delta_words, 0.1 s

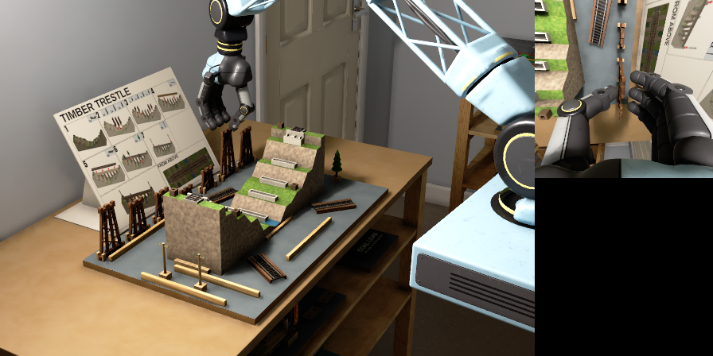R -106 662 1785, -7 100 5, -86 -9 51, 18, tips 0 -22 175, 30 19 178, 0 19 178, -30 19 178. Base. Camera 834, 0 42 91, 100 1 0

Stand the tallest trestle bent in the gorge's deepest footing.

R left 1 down 14 close 17t500512495i500493498m500493498r500493498 B500500500
